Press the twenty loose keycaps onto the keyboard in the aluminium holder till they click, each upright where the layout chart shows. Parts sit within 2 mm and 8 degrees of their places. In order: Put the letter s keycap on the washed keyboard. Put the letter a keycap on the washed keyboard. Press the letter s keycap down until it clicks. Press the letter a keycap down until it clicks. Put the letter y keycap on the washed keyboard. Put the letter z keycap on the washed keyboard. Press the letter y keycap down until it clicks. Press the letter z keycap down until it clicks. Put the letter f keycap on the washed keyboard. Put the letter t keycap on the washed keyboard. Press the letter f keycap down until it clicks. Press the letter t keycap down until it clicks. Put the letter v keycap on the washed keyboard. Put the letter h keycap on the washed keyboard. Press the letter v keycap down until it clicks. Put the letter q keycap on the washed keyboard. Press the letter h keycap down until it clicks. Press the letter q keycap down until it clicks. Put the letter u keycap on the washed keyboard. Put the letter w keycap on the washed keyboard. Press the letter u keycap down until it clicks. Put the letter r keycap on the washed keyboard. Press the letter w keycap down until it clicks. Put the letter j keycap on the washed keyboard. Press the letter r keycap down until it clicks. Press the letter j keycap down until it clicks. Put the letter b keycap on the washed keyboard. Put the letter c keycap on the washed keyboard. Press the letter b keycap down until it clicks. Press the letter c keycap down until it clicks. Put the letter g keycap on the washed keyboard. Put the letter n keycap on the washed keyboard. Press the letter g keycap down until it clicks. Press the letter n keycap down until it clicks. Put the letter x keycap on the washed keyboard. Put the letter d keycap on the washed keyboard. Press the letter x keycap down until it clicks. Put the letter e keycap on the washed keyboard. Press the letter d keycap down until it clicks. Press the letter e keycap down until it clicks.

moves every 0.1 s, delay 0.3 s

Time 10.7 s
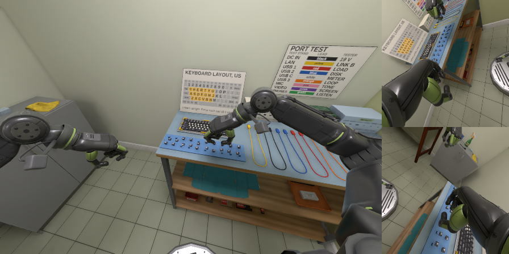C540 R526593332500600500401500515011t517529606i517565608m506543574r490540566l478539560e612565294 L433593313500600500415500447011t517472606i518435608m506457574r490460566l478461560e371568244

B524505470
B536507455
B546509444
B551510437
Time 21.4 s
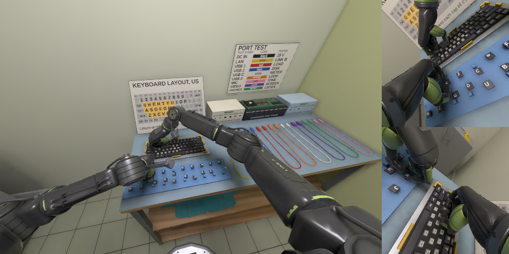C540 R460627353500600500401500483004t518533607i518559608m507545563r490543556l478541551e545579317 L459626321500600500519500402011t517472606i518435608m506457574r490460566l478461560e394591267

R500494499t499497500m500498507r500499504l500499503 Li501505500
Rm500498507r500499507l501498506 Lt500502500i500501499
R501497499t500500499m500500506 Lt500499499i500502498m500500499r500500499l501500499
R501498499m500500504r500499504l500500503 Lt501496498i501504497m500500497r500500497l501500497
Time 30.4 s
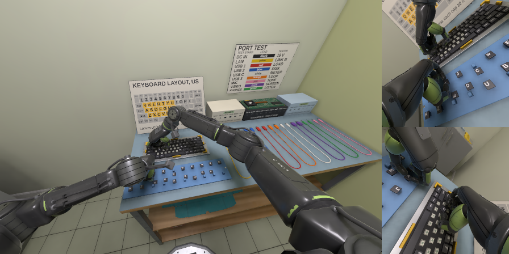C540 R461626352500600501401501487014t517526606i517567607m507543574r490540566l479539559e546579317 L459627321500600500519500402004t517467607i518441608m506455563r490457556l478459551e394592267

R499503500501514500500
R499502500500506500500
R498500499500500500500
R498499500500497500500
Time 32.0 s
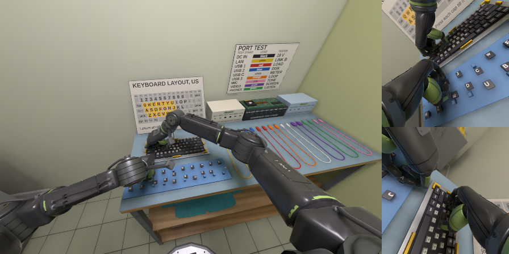C540 R459627352500600507400500493014t517526607i517567607m507543574r490540566l479539559e548580317 L459627321500600500519500402004t517467606i518441609m506455563r490457556l478459551e394592267

R501498499499499500500
hold
hold
hold
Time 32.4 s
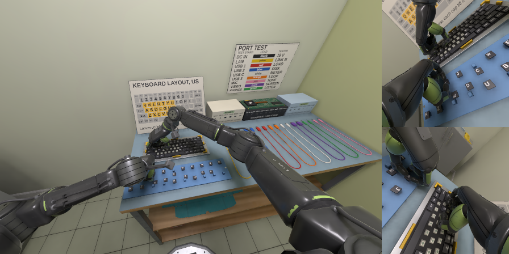C540 R461626352500600500401500483014t517527607i517567607m507543574r490540566l479539559e546579317 L459627321500600500519500402004t517467607i519441608m506455563r490457556l478459551e394592267

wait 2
R512497502506500496500
R521497504510500493500 L501497499
R516500503507500495500 L501495499
R506505500 L501494499
R501507499 L501493500
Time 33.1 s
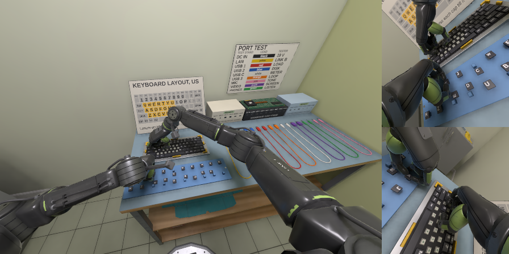C540 R463625353503600504401503483014t517527607i517567607m507543574r490540566l479539559e548578317 L459627321500600500519500402004t517467607i519441608m506455563r490457556l478459551e394591267

R501507499 L500493500
R502507499i500501501 L500494499
R503508499 L501496499
R503508499i499502503 L501497500
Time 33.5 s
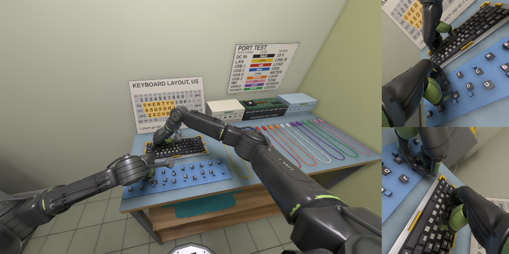C540 R467627354507599510402508484013t517527607i517567607m507543574r490540566l479539559e550578317 L459625321500600500519500402004t517467607i519441608m506455563r490457556l478459551e394591267

Ri499503504
hold
Ri499504504
hold
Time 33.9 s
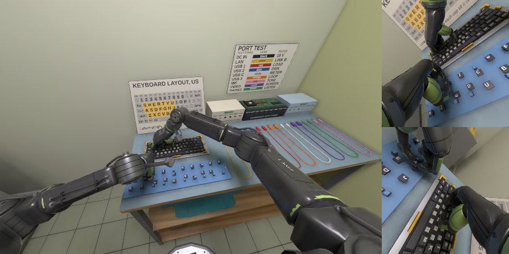C540 R466628354506599510402507484013t517527607i518566606m507543574r490540566l479539559e551579317 L459623321500600500519500402004t517467607i519441608m506455563r490457556l478459551e394590268

hold
R502497499i499505505 L484498502500508500500
R503488499500501498500t500501500i499503503 L468496506500517500500
R507486495501507499500t500504499i500497499m500500499r500500499l500500499 L461495510500526500500
R516489491501516501500t500501500i501496498m500500501r500499500l500499500 L463496514500533500500
R528493486500525502500r500499500 L471496518500536500500
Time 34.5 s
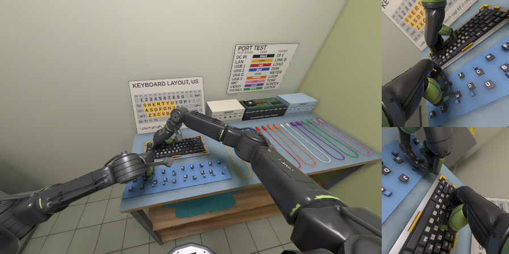C540 R467627354506599509402507484014t517527607i517567608m507543574r490540566l479539559e550579317 L456623322500600500514500401004t517467607i519441608m506455563r490457556l478459551e391589266

R536495483499532503500r500500501l500500501 L480496522501536499500
R539496481499535504500r500501500e549500490 L490497525501536499500
R538497480499536504500e543502487 L499499526501537499500
R538498480499536504500e536506485 L510500528501537500500
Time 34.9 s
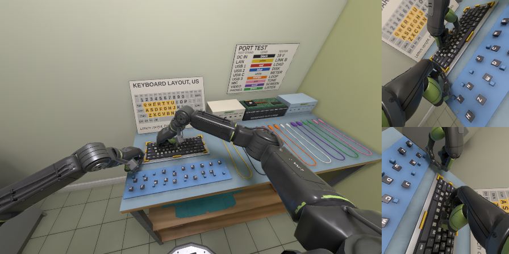C540 R474623351508599509400507506011t517528606i518565608m507543574r490540566l479539559e563578317 L441622328499600499468498405004t517467607i519441608m506455563r490457556l478459551e379580253

R538499480499536503500 L518501528501536500500
R538501480499537503500 L525502526500533500500
R537501480499536503500 L528502524501527500500
R534501482499532503500 L527502518501520500500
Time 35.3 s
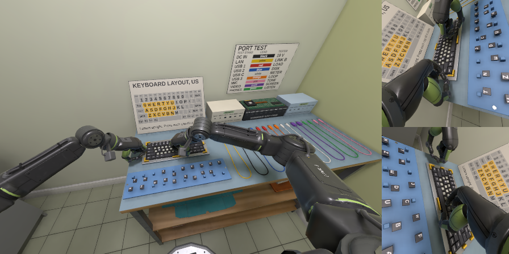C540 R490622342505600504418502557011t517528607i518565608m507543575r490540566l479539560e583580311 L440621340500600500423499436004t517467607i519441608m506455563r490457556l478459551e383578262

R529501484499527502500 L523501512501514500500
R521502487499521501500 L515501507500508500500
R514502491499514500500 L508501503500503500500
R507501495499508500500 L503500501501501500500
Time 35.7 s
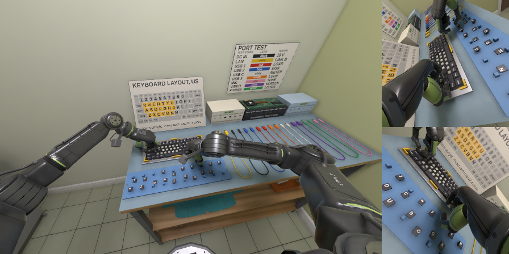C540 R506622334501600501457499590011t517528607i518565608m507543575r490540566l479539560e592584304 L451623350500600500404500473004t517467607i519441608m506455563r490457556l478459551e398579278

hold
R500500499500501499500
hold
R500499499
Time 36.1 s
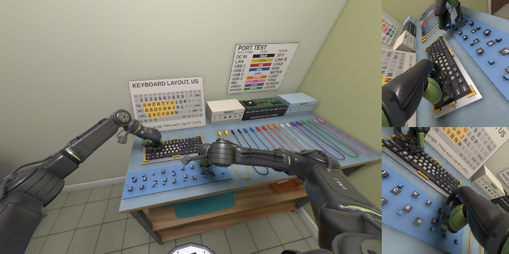C540 R513623330499600500479500598011t517528607i518565608m507543575r490540566l479539560e595586302 L456623353500600500402500480004t517467607i519441608m506455563r490457556l478459551e404579282

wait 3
R499499499
hold
R499499499
hold
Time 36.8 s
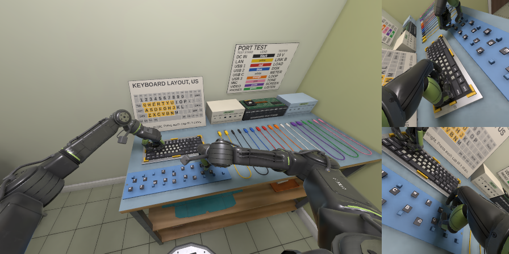C540 R513623330500600500480500598011t517528607i518565608m507543575r490540566l479539560e594586302 L456623353500600500402500480004t517467607i519441608m506455563r490457556l478459551e403579282

hold
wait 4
R500504497500501500500 L500502500500499500500
R499508496e499501500 L500505500500498500500
R499508497500501500500 L500505499
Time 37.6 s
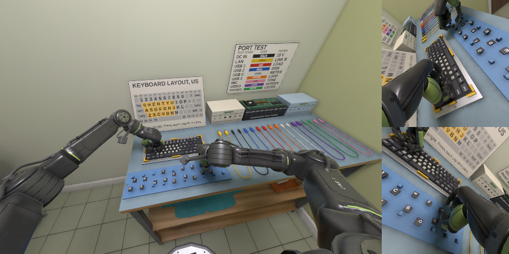C540 R513623330500600500480500598011t517528607i518565608m507543575r490540566l479539560e594586302 L455623353500600500402500480004t517467607i519441608m506455563r490457556l478459551e403579282

R500506499t500505500i500495500 L500503499t501496498i501506498
R500504499 L500502499t500499499i500502499
Ri500495500 L500501499t500501500i500499500
R500500499t500502500i500495500 Lt500504501i500496500
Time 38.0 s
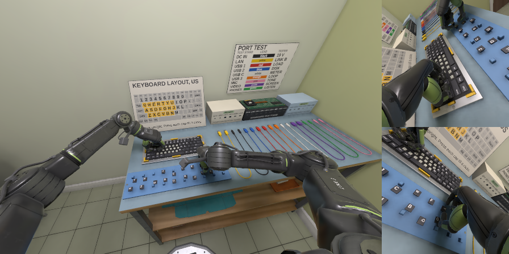C540 R513627329500600500482500598011t517528607i518565608m507543575r490540566l479539560e594587302 L455625353500600500402500479004t517467607i519441608m506455563r490457556l478459551e404580282

Ri500499500 Lt500506501i500494500
Rt500502499 L500497499t499508501i498490500m500501505r500502504l500500503
Rt500503500 L500495499t499507501i498492500m500502507l500501503
Rt500502500 L500495499t500503499i499497500m500502508r500502507l501502506
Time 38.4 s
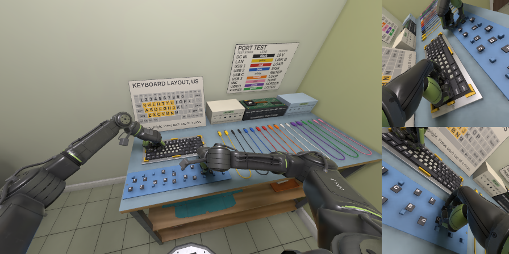C540 R513627329500600500482500598003t517533607i518560609m507543575r490540566l479539560e594587301 L455626353500600500402500479007t518469607i519439608m506455563r490457556l478459551e404580282

R500499499t501500499i501496498m500500499l500500499 Lt500499499m500500506r500500504l500501503
Rt501503497i501494497m500500497r500500497l500500498 Lt500498499m500499504r500500502l500500503
Rt501505497i502492496l501500497 Li500501500r500500502l500500502
Ri501493497m500500497r500500497 L498499499500500501500t500499500m500500501
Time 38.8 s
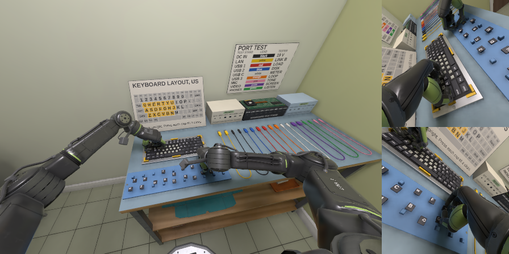C540 R513628329500600500482500598002t517535607i518561609m507543575r490540566l479539560e594587301 L456625353500600500402500479017t517476607i517431608m506457571r490459562l478460556e404580282

R500498498m500500497r500500497l501501497 L488497497504500506500r500500502
R500497498m500500497r500500497 L480497495507500510500m500500501r500500502l501500501e484491492
R500495498m500500497r500500497l500500498 L485500496505500507500
R500493499m500500497r500500497l500500498 L494505498
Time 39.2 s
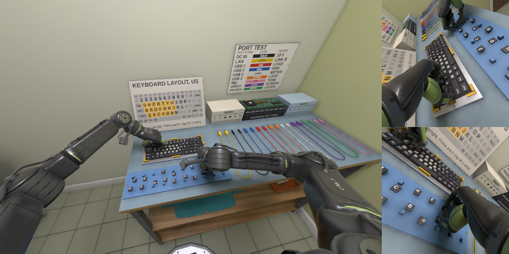C540 R513628329500600500482500598003t518534606i518560608m507543571r490540563l479539557e594587301 L455625353498600501402498479015t517474607i518432608m506456574r490459564l478460558e404580282

R500492500 L499508499
R500493500t500506497m500500497r500501497l500501498 L500508499
R500495500 L499509499i499499501
R499496500 L498511498
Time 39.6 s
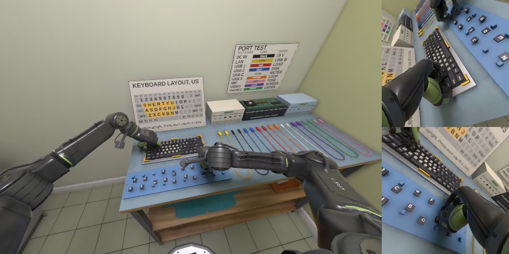C540 R513626329500600500482500598003t518534607i518560608m507543567r490540559l479540554e594587302 L449625353490599507403492478014t517474607i518433607m506456574r490459566l479460559e399578280

Rm500501498r499501499l500501499 Li499497504
L497509498
Li498496505
Rm500501499r500501499 Li498495506
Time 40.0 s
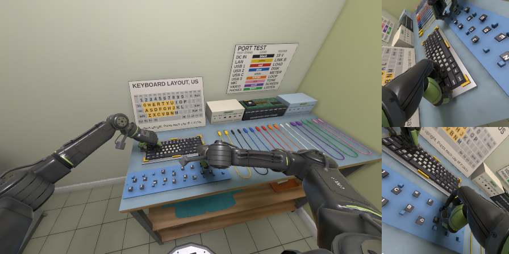C540 R512624329500600500482500598003t518534607i518560608m507543565r490541557l479541552e593586303 L449626353491599508403493478013t517474607i518435604m506456574r490459566l479460559e399579280

hold
Li498494506
hold
Li498493506
hold
Li498492506
hold
L498511498499500503500i498492506
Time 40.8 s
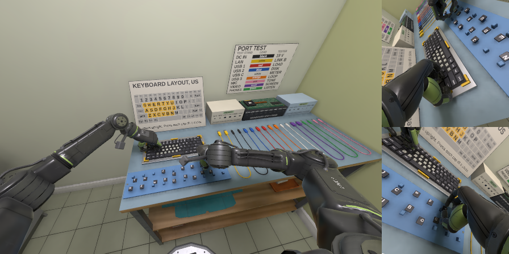C540 R512624330500600500482500598004t518534607i518560608m507545562r490543556l478542551e593586303 L449626353492599508403494478014t517474607i518434607m506456574r490459566l479460559e399579280

R496498504500496500500 L498505499
R490497509500488500500 L499496499i498491506
R484496515500479500500 L500490493499500501500t500498499i500500501
R478495521500471500500 L502489481499500500500t500495498i501507496m500500498r500500498l500500499
R473494523500465500500 L502491466498500499500t500498500i501505496m500501500r500501500l500501500
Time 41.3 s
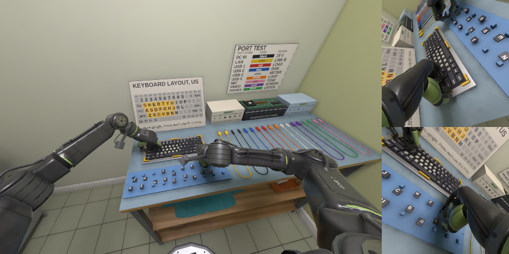C540 R511624331500600500477500597004t518534607i518560608m507545562r490543556l478542551e593586303 L449625353491599507403492479014t517474607i517433609m506456574r490459566l479460559e399578280

R471495523500463500500 L501492452498500497500i500501499e472501473
R470497523500463501500 L501494444498501496500m500500501r500500501l500500501e470501467
R470498524500462501500 L502498442497501496500e473503465
R470499525500462501500 L503500446497501496500e477502467
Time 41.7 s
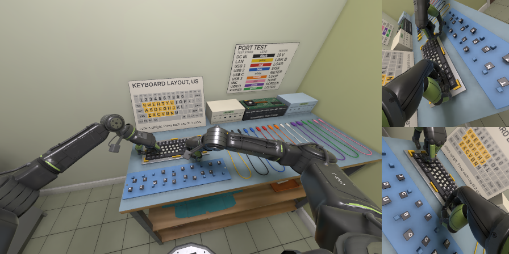C540 R501622339501600499436501577004t518534607i518560608m507545562r490543556l478542551e592582305 L450622342492600505403493479010t517471606i518435607m506457574r490460565l479461559e394578275

R470501525500463501500 L503502452497500496500
R473502523501465501500 L502502462497500497500
R476502519501469500500 L501502473
R481503514501475500500 L502502483499500499500
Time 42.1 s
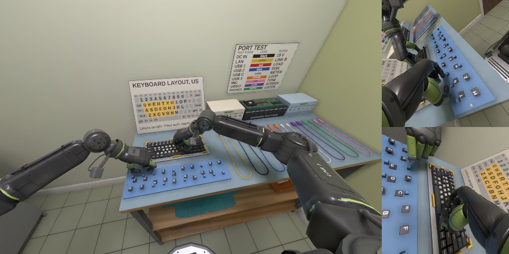C540 R488622351501600499405501530004t518534607i518560608m507545562r490543556l478542551e582578312 L451621318497600502402498480011t517472606i517434608m506457574r490460566l478461560e382578260

R487503510501482501500 L502501491
R493503507501489501500 L501500496
R498501503501495500500
R500500500
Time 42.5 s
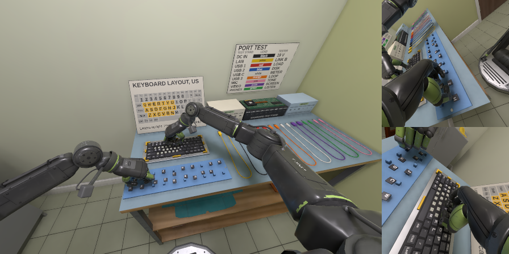C540 R478623359500600500401500488004t518534607i518560608m507545562r490543556l478542551e562577317 L452622308500600500402500480011t517472606i517434608m506457574r490460566l478461560e377578251

L501499499
R501500499500500500500
hold
hold
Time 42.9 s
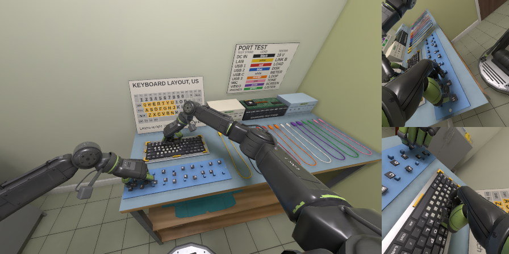C540 R477624360500600500402500481004t518534607i518560608m507545562r490543556l478542551e555577318 L452623307500600500402500480011t517472606i517434608m506457574r490460566l478461560e377578251

hold
hold
R503498499 L502499499
hold
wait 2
